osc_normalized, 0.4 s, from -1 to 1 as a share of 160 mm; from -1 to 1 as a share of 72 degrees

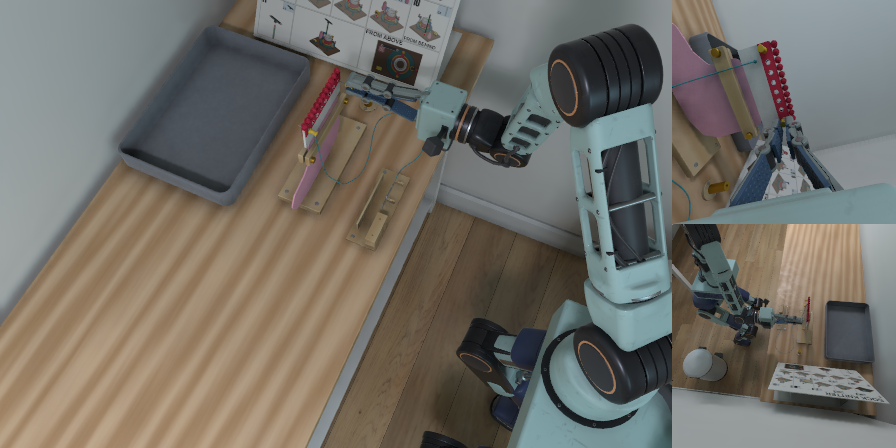R 549 -285 970, 100 1 0, 0 0 100, 8. Base. Camera 262 346 1825, 22 -39 -89, -90 -44 -3

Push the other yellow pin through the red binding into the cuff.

[0.097, 0.001, -0.019, 0.001, -0.081, -0.001, 1.00, 0.000, 0.000, 0.000]
